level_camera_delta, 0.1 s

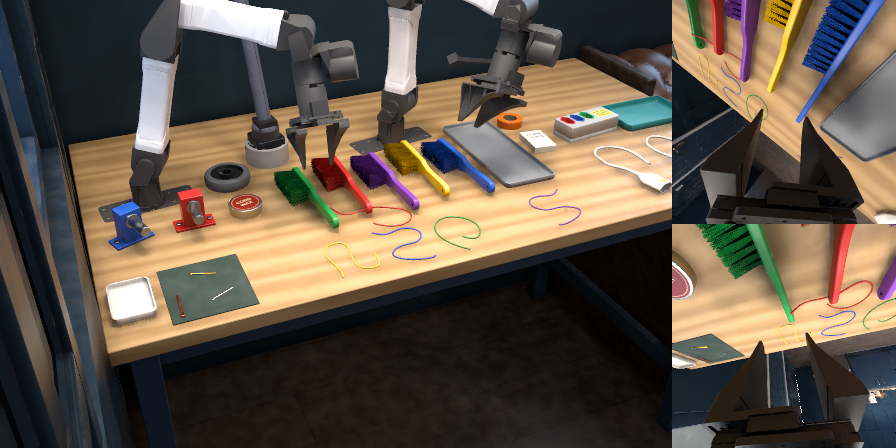R -48 678 1278, 14 89 -43, 96 -1 30, 52. L 273 660 1426, -32 85 -41, 75 50 44, 50. Camera 1647, -1 54 84, 100 2 0

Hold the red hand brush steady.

R521510525495500499500 L482506475495531495500
